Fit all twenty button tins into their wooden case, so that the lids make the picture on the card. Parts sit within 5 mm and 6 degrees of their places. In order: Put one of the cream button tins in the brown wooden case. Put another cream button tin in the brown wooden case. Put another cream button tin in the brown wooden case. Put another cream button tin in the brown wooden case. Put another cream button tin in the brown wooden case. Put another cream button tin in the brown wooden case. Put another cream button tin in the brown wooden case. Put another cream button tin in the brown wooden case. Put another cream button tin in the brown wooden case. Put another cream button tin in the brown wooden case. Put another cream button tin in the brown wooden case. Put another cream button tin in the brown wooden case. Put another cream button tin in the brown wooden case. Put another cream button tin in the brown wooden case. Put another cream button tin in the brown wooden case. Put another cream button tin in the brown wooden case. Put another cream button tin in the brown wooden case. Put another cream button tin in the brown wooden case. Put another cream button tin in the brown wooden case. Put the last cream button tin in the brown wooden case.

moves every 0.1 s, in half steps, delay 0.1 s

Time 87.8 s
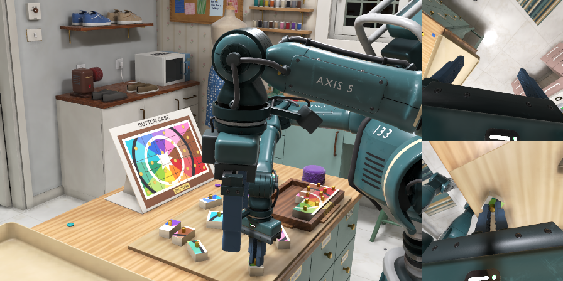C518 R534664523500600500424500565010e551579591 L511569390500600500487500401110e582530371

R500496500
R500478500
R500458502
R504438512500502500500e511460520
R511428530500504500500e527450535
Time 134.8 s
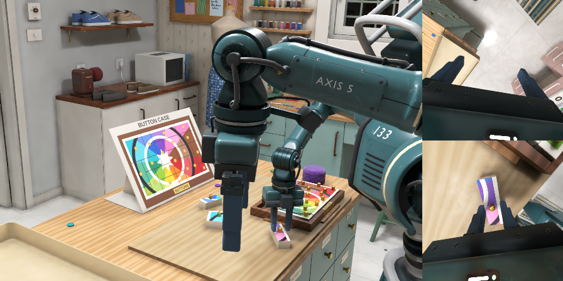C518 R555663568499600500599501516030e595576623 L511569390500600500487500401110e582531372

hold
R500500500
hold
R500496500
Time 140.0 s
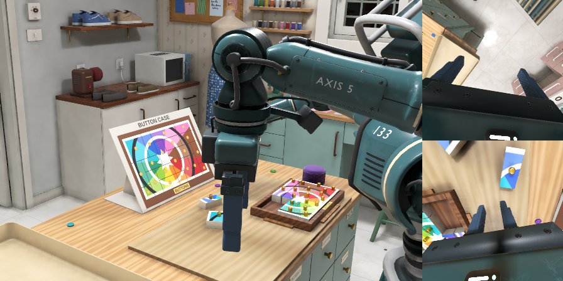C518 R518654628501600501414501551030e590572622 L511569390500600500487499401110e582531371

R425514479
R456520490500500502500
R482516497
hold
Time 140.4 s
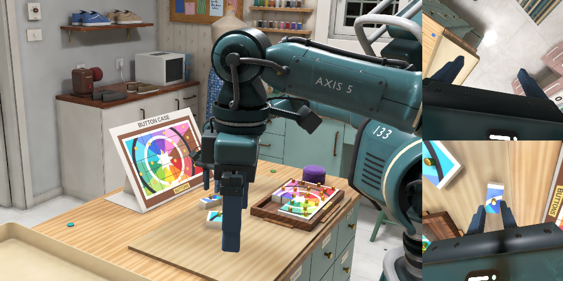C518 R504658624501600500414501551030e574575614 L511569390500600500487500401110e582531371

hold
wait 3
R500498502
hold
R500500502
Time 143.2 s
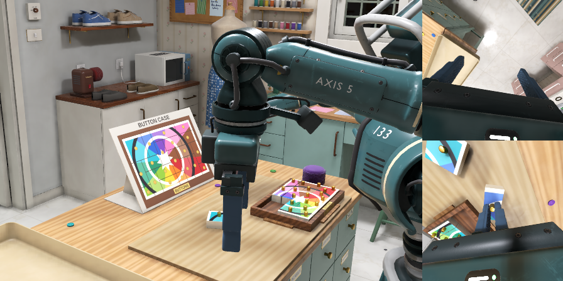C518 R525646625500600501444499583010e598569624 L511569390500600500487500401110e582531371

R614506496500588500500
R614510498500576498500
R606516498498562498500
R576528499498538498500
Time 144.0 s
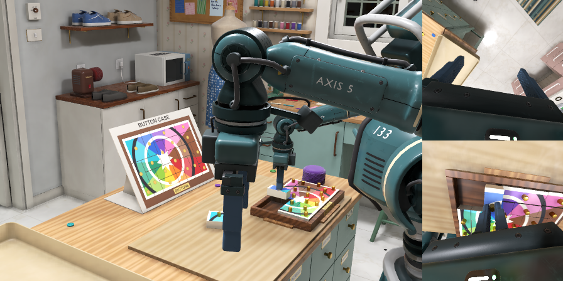C518 R561653625500600501520499598010e633576623 L511569390500600500487500401110e582531371

hold
hold
R500504498
R500510498502502500500
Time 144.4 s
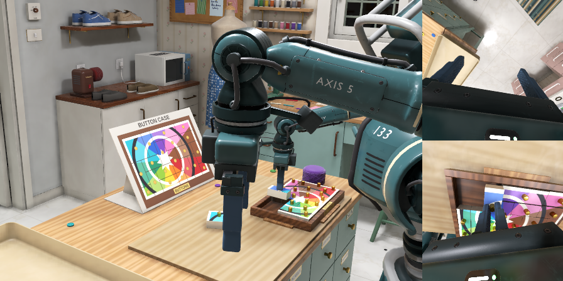C518 R561653625500600501520499598010e634578623 L511569390500600500487500401110e582531371

R500520500
R502526500
R502530502
R502528502
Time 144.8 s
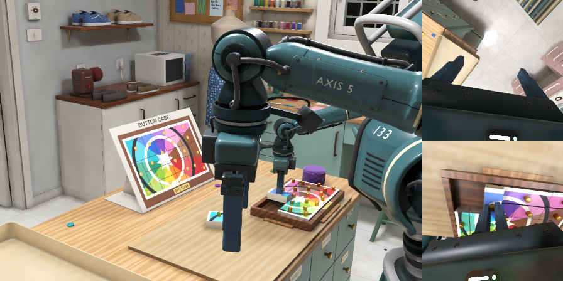C518 R561657625500600502521498598010e633577623 L511569390500600500487500401110e582531371

R502520502
R500510502500500500511
R500504502
hold
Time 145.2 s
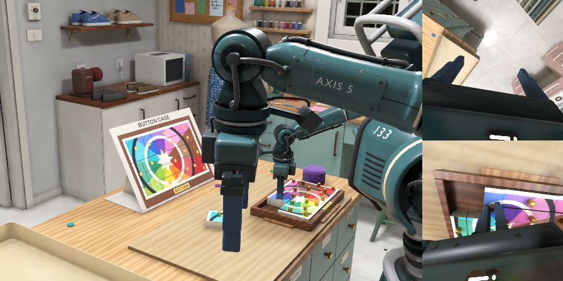C518 R561661625500600502521498598011e631577624 L511569390500600500487500401110e582531371

hold
R500496498500500500509
R500482498
R494468496
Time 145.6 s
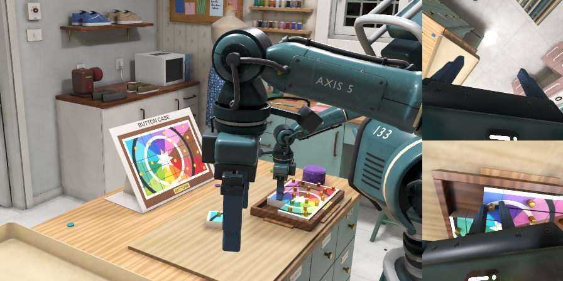C518 R562661625500600502521498598030e631577624 L511569390500600500487500401110e582531371

R475466483
R449472468
R424484453
R406494442
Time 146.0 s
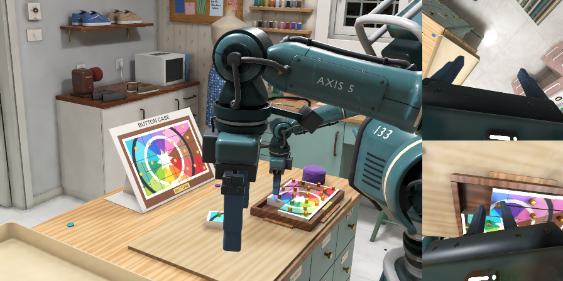C518 R556654621500600502521498598030e628576625 L511569390500600500487500401110e582531371

R400498436500498500500
R398498434
R398498436498498500500
R398500436498498500500
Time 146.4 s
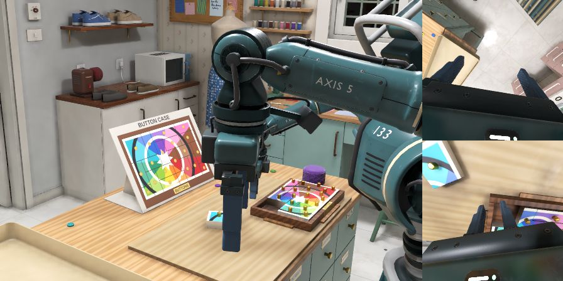C518 R535654608500600502520498598030e603572625 L511569390500600499487499401110e582531371

R406502440
R418506447500498502500
R441514462
R467520479
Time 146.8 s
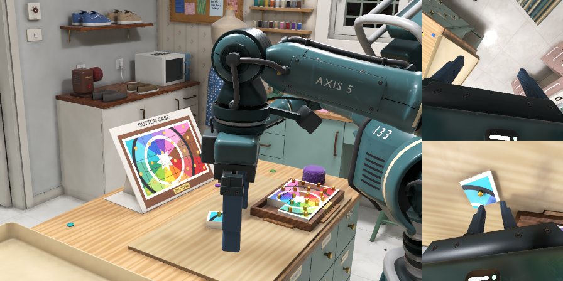C518 R515655594500600500519500598030e581571618 L511569390500600499487499401110e582531371

R484514491
hold
hold
hold
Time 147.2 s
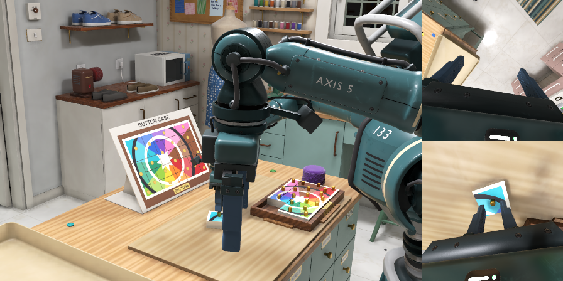C518 R511658591500600500518500598030e576572615 L511569390500600500487500401110e582531371

R500512502
R498526502
R500530502
R500526500500500500470
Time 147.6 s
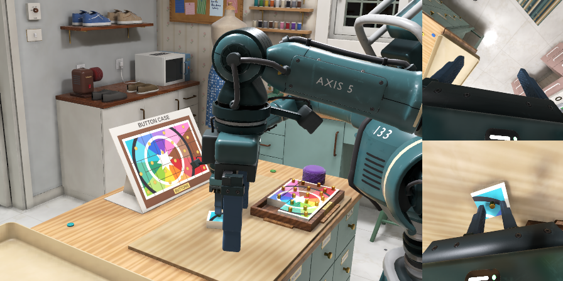C518 R510661591500600500518500598030e575574615 L511569390500600500487500401110e582531371

R500516500
hold
hold
hold
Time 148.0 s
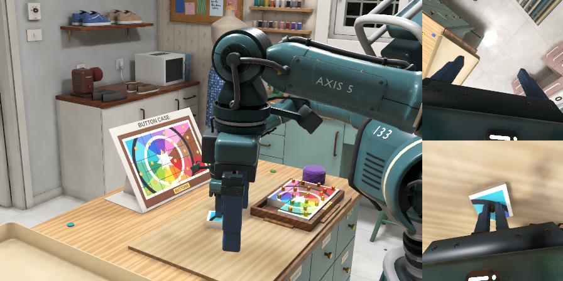C518 R510664591500600500518500598011e574575614 L511569390500600500487500401110e582531371

hold
R500496500
R500478500
R502458500
R512438504500496498500
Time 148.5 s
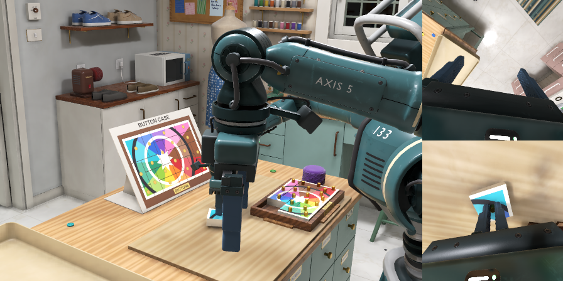C518 R510661592499600500519500598011e575574614 L511569390500600500487500401110e582531371

R528428513500488498500
R553442526500466500500e561474528
R579464537500444500500
R590484543500428498500
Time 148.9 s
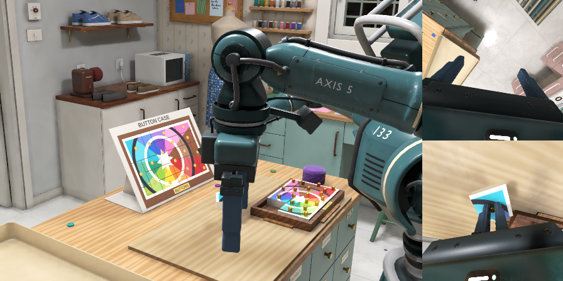C518 R519648596499600501501499600011e584569619 L511569390500600500487500401110e582531371

R592496544500420498500
R590502543500418500500
R588504543500418500500
R586510541500428500500
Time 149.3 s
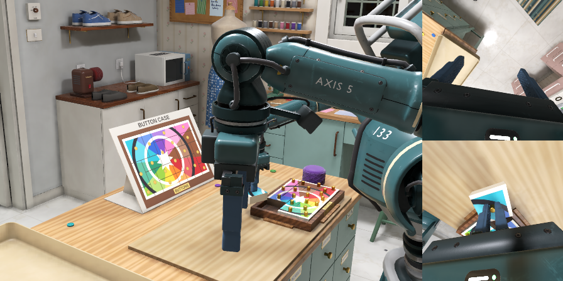C518 R538647606499600501445498584011e606571625 L511569390500600500487500401110e582531372

R581520539500444498500
R557526528500470498500
R531528515500490500500
R512520506500498500500
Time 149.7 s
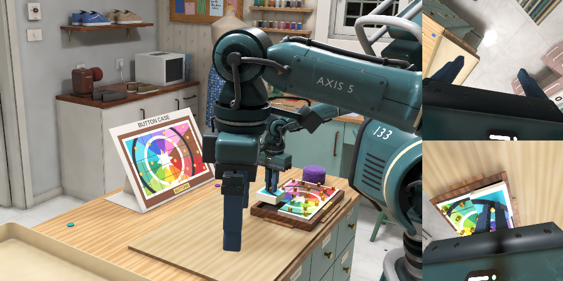C518 R552650613499600501421499561011e624575625 L511569390500600500487500401110e582531371

hold
R500500500
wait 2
R500504498
R498510498
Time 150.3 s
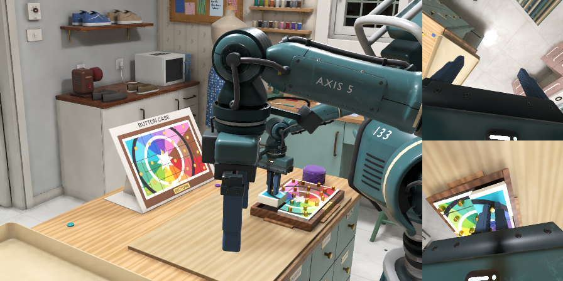C518 R554653613499600501420499561011e625575625 L511569390500600500487500401110e582531372

R498520498
R500526500
R500530500
R500528500
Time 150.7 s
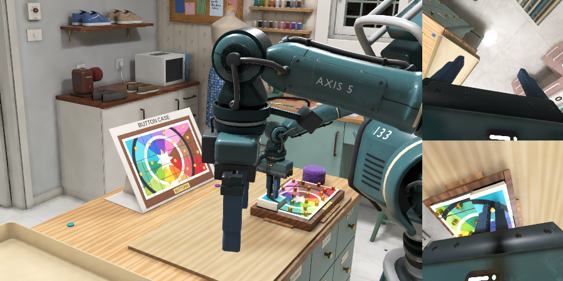C518 R553657613499600501420499561011e623575625 L511569390500600500487500401110e582531372

R500518500
R500510500502500500510
hold
R500502500
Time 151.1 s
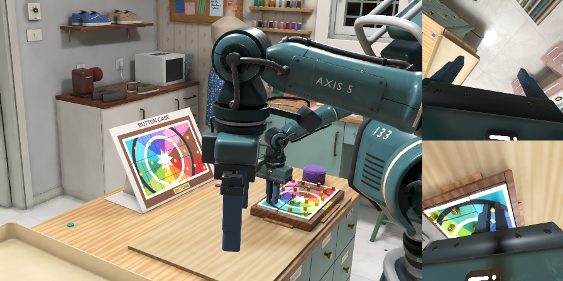C518 R553661613500600502420499561011e621575625 L511569390500600500487500401110e582531372

hold
R500496500500500500509
R500476500
R502450500498500500516
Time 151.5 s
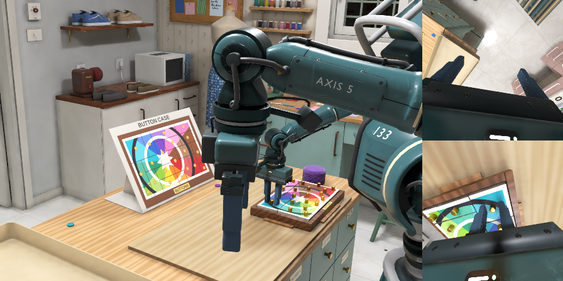C518 R553661613500600502420498561029e621575625 L511569390500600500487500401110e582531372

R508418500
R520396503500502500521
R542396508500512500500e565516484
R564414512498522500521e575524479
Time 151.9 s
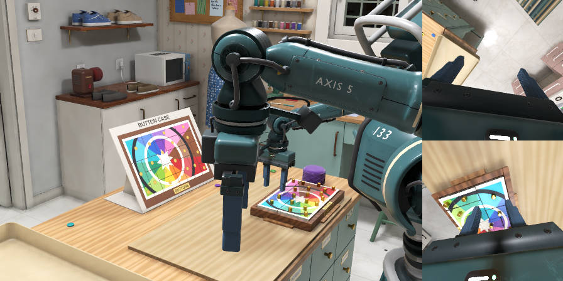C518 R555645614499600502421498561054e629575624 L511569390500600500487500401110e582531372

R579450515498530498500e583534471
R587482517500534498512
R571498515500526498500
R554502510500514498500
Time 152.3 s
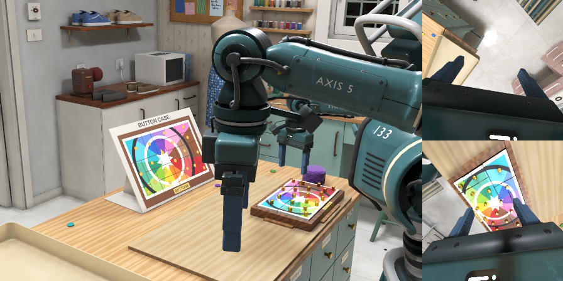C518 R571632617499600502435498576080e647582618 L511569390500600500487500401110e582531371

R528502507
hold
hold
hold
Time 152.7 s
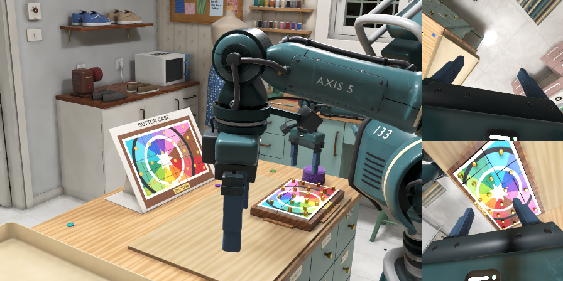C518 R579632619500600502440498580080e654583615 L511569390500600500487500401110e582531371

hold
hold
hold
hold
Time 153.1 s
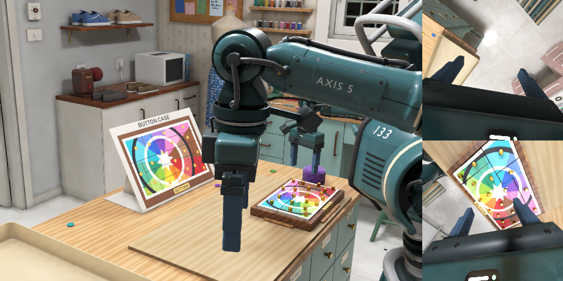C518 R578633619500600502440498580080e653583615 L511569390500600500487500401110e582531371

hold
hold
hold
hold
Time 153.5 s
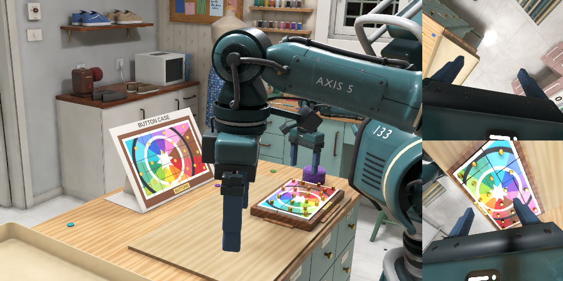C518 R578633619500600502440498580080e653583615 L511569390500600500487500401110e582531371

done
